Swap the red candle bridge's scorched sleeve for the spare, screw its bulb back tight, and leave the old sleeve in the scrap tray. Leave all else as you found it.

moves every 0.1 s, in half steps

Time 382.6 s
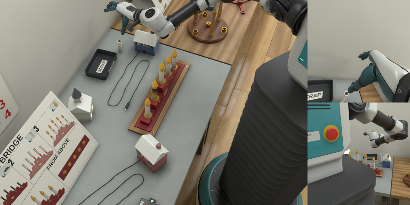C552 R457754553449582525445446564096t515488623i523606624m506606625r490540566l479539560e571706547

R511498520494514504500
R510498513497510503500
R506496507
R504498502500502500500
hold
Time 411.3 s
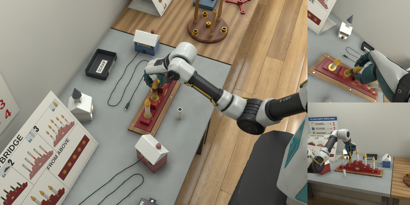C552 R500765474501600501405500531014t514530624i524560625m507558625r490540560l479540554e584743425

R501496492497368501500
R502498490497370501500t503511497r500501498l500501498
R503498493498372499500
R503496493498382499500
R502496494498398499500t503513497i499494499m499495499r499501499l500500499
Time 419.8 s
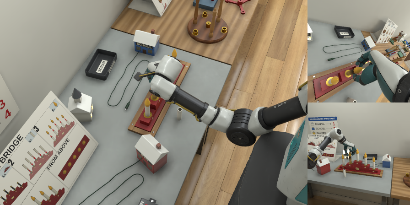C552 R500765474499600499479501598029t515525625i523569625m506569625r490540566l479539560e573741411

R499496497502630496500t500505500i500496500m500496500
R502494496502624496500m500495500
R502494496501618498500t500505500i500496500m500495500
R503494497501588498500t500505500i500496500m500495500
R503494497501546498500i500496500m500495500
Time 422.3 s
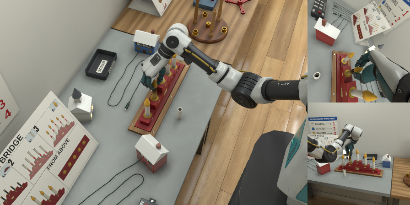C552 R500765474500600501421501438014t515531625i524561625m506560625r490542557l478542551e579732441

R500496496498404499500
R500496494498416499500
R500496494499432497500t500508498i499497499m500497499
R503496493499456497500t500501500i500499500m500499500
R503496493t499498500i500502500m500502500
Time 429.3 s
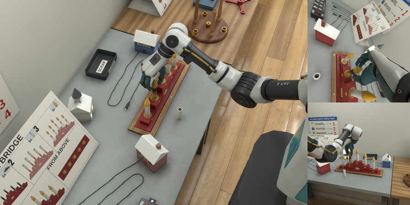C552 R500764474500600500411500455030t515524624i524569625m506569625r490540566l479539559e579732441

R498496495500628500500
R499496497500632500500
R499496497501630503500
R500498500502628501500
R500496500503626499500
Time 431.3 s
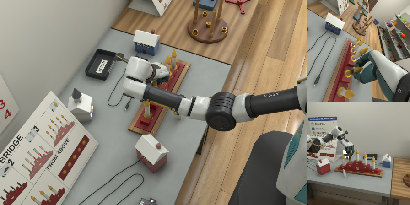C552 R500764474500600500554500584014t515531625i524560625m507562626r490540563l479539557e554724414

R502494496500392500500r500500497
R502494496500380500500t500511497i499494499r500500497l500500498
R501496498500372500500t500513496i499493498m500493497r500500497l500500498
R499496497502370501500t500514496l500500498
R499496497502370501500r500501497l500501498
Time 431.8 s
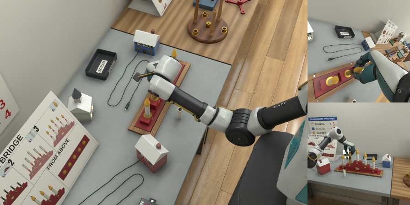C552 R500764474501600500458501591014t515531625i524559625m506561625r490540559l479540553e572741410

R499494497502370501500i498494498l500501498
R499494497499372502500
R499494497499372502500
R500496496499372502500r500501499l500501499
R500496496498370499500
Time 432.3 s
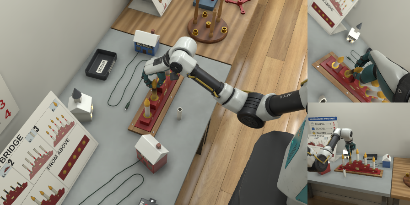C552 R500764474500600501400500508014t515531625i524559625m506561625r490541557l478541551e584742428

R500496496498368499500
R500496496497370501500r499502499
R500496496497378501500
R500494496496392500500
R500496496496408498500
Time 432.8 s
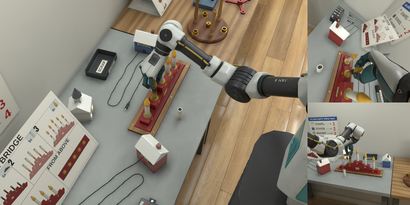C552 R500764474500600501438501421014t515531625i524559625m506560625r490543556l478542551e574726443

R502496496498420499500
R502494494498446499500
R500492494498474499500
R500486494
R502480494
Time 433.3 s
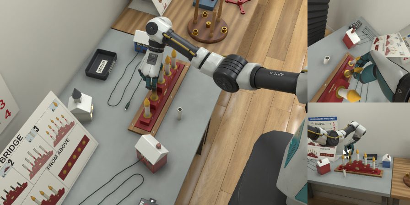C552 R500763474499600500466500406014t516531625i524559625m506561625r490543556l478542551e563714444

R503480493
Rt499511497i500496499m500496499
hold
Ri499496499m500495498
hold
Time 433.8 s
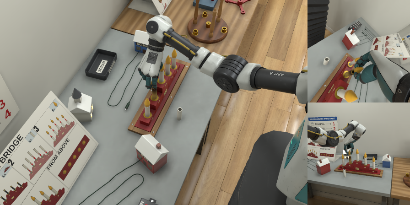C552 R500762473500600500466500406014t514531624i524559626m506562626r490543556l478542551e563714444

hold
hold
R501488498500512500500
R502482496500524500500
R515482491500532500500
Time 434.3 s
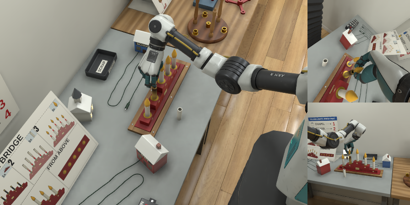C552 R500760473500600500457500410014t514531624i524559626m506562626r490543556l478542551e565717445

R529486482500532500500
R548492474500534500500
R561496467500538500500t502513496i499494498m500493497
R575498460500540500500t502514496m500492497
R582498454500538500500
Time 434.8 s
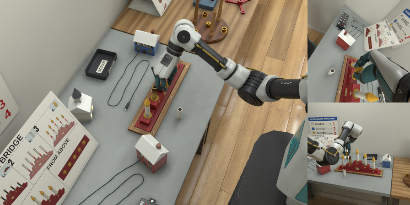C552 R513759467500600501432501427014t515532624i524559626m507561626r490543556l478542551e586733444

R578502454498526499500
R567514459497514501500
R547538470
R530566480
R513580490
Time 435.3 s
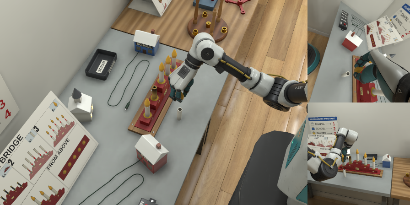C552 R526768460499600500425499434014t515531624i524559626m507561626r490543556l478542551e609741444

R504576495
R501556498
R501534498
R501514498
hold
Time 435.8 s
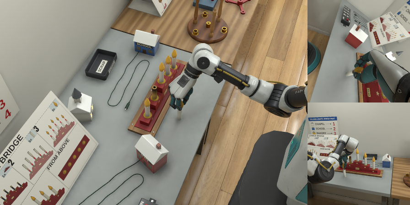C552 R526779460499600500425499434014t515531624i524559626m507561626r490543556l478542551e609743439

hold
R499498497
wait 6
R499496497
hold
hold
hold
R500506500
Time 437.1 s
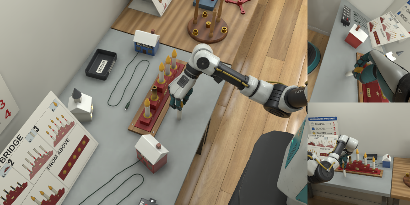C552 R526779460499600500425499434014t515531624i524559626m507561626r490543556l478542551e609744439

R500514500
R498518499
R499516497
R499514497t503514496
R501510498t502510497i499495498m499494497
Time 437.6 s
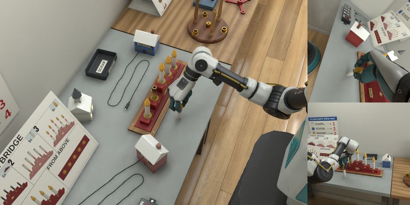C552 R525783460500600500425499434014t515531624i524559626m507561626r490543556l478542551e609744438

Rt500504499i500498499m500498499
R501500498501498498500t499499500i500501500m500501500
Rt499497500i500503500m501504500
Rt499495500i500505500m500505500
Rt500489500i499513500m500511500r500498504l500498504
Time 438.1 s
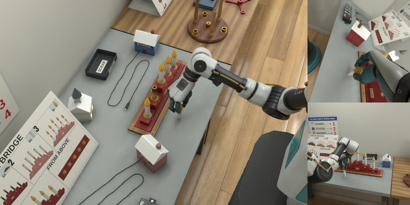C552 R526784460500600500426500433020t515528625i524562625m507565625r490543556l478542551e608744437

Rt500493500i499510500m500508500r500499504l500499503
Rr500498507l501498505
R501496498r500500504l501500503
R501478498t500501500m500499500r500500503l500500503
R501454498r500500502l500500502
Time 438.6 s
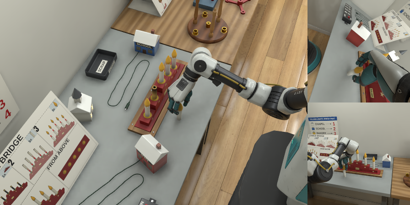C552 R526783460500600500426500433036t515521625i524572625m507573626r490541563l478540557e608744438

R498424499r500500502
R496404500l501500501
R482408506r500500501l501500501
R468428515r500499501
R446458525
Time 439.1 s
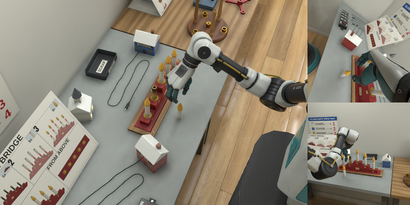C552 R523765462500600500426500433035t515522625i524572625m507572625r490541565l479540559e604740444

R426480536500502500500
R415494542
R412496544
R424502537
R440508529
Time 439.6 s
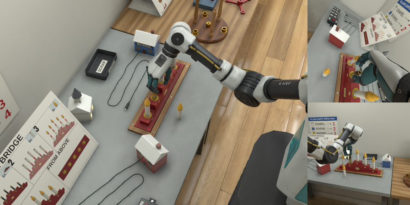C552 R504763471501600499425500434035t515522625i524572625m507572625r490540566l479540559e581731443

R465524516
R486536507t500504500i500497500m500496500
R498536499502498501500t500506500i500495500m500495500
R503526499502496501500i500495500m500494500
R502512496t500505500i500495500m500494500
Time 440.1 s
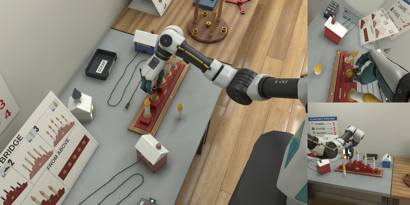C552 R499770474500600500426500433025t515527625i523568625m507567626r490540566l479540559e575728442

Rt500505500i500495500m500494500
Rt500505500i500495500m500494500
R501496498499502502500t500499500i500495500m500494500
Ri500495500m500494500
R502496496500504500500i500495500m500494500
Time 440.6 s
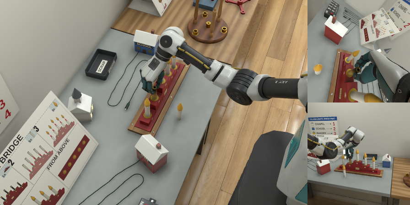C552 R499771474500600499426499433015t515528625i524560626m507558626r490540566l479540559e575729442

R502496496i500495500m500499500
Rt500504500i500499500m500498499
Rt501510498i499497499m499495498r500500499
Rt501515496i499495498m499493497r500500497l500500497
Rt501513496
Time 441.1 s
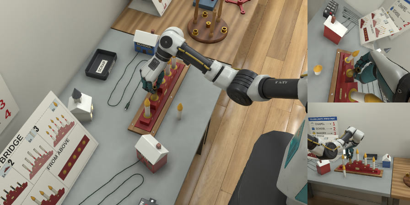C552 R499771474500600500425500434012t515530625i524558626m506555626r490540565l479540558e576729442

Rt501513497i499493498m500493497r500500497
Rr500500497l501501498
R502480496l501501498
R502462496t501513496r500500497l501501498
R501440498l500500498
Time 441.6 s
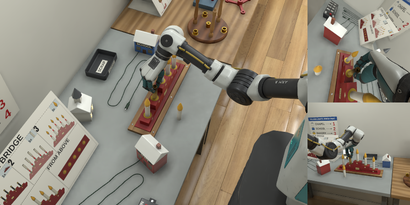C552 R499768474500600500425500434011t515530625i524558626m507555626r490540560l479541554e576729442

R501426498r500501497l500500498
R501424498
R502434496i498493497r500501498l500501498
R502450496
R502466496
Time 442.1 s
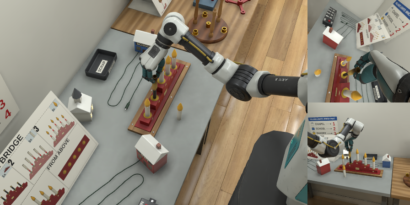C552 R499753474500600500425500434011t515530625i524558626m507555626r490541557l478541551e575726445

R501482498r500501499
hold
hold
hold
R522496494
R547494491
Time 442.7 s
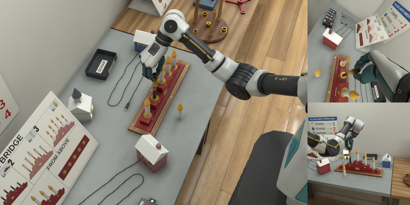C552 R500752474500600500425500434011t515530625i524558625m507555626r490542556l478542551e575726445

R580494490
R599492492
R607494504t501515496i499492498m499493497r499501500
R603498519t501516495i499491497m499492496
R590508533t501518495m499491496
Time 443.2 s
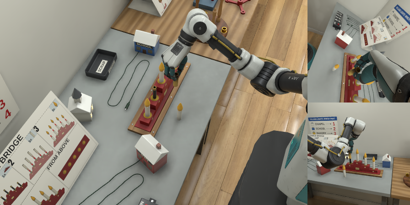C552 R522751475500600501425500434011t515530625i524557626m506554626r490543556l478542551e601731454

R573524537
R550552530
R532576518t501513496i498493497m500494497
R515596506
R504600502
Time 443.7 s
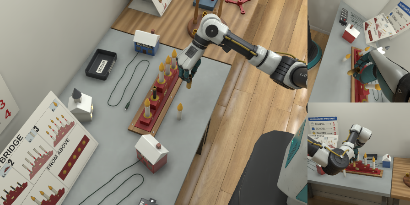C552 R533765481500600500425500434011t515530625i524557625m507554626r490543556l478542551e615730457

R499602497
R499596497t502515496
R501576498t502517495i498492497m499493496
R501552498t502518495i498491497m499492496
R501528498
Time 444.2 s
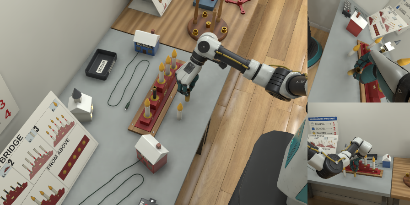C552 R533786481500600499425500434010t515530625i524557625m506554626r490543556l478542551e611736450

R502518496t501512497i498494498m500495498
R501508498502498501500t500504499i499498499m500498499
Rt500499500i500501500m500501500
Rt500497500i500503500m500503500
Rt500495500i500505500m500505500
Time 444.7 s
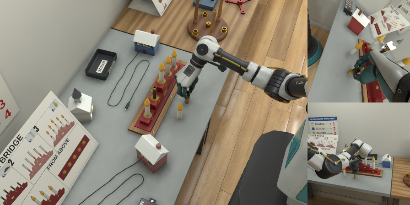C552 R533789481500600500426500433015t515528625i524559626m507556626r490543556l478542551e610736449

Rt500488499i500514499m500517499r500499502l500500503
Rt500493500i500512500r500498506l500499503
Rt500498500i500507500m500510500r500499504l501498506
R501494498l500499503
R502480496r500500502l500500503
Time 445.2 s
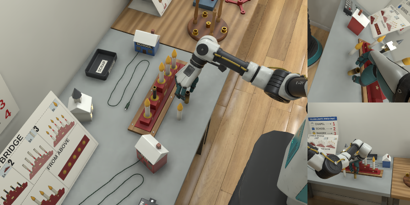C552 R533789481500600500426500433037t515520625i524572625m507572626r490541561l478540556e610736449

R502460496l500500502
R500434496r500500502
R497416492t500499500i499502500m500501500r500500502l501500501
R492420477r500500502l501500501
R485438459i500501500r500500502
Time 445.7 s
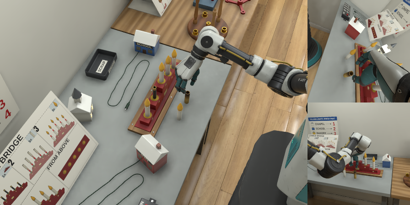C552 R533774480500600501426500433038t515520625i523573625m507573626r490541564l478540559e613733453

R475464435l500499501
R468480417r500499501
R468492417
R473496430l501500500
R483498454
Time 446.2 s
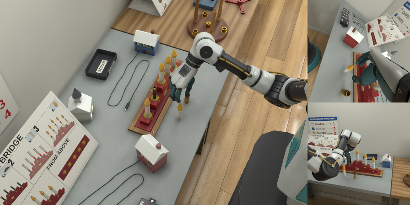C552 R526770464500600500426500433038t515520625i524573625m507573626r490540566l478539560e609740445

R490498472
R495498487500502500500
R499496493
hold
hold
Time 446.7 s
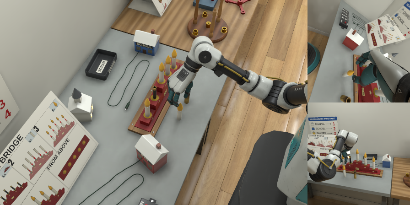C552 R525770460500600500425500434038t515520625i524573625m507573626r490540566l479539560e608742442

hold
R501516498
R502536496
R502556496
R499562497
R499562497
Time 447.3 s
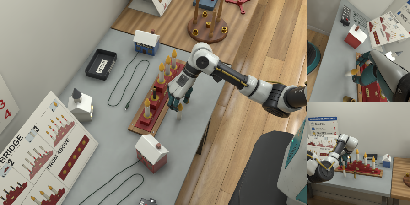C552 R525779460500600500425500434038t515520625i524573625m507573626r490540566l479539560e608744438

R501554498500498500500t500506500i500495500m500494500
R501538498500496500500
R501524498500494500500t500506500i500495500m500494500
Rt500505500i500495500m500494500
Rt500505500i500495500m500494500
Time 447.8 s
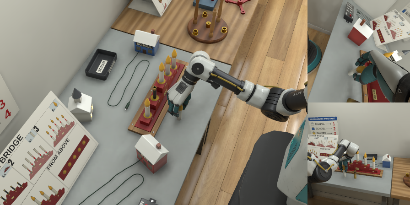C552 R525788460500600500427500431024t515527625i524567625m507566626r490540566l479539560e607745436

R501496498500502500500t500505500i500495500m500494500
Rt500505500i500495500m500494500
R501498498500504500500t500505500i500495500m500494500
Rt499500500i500494500m500499499
Ri500494500
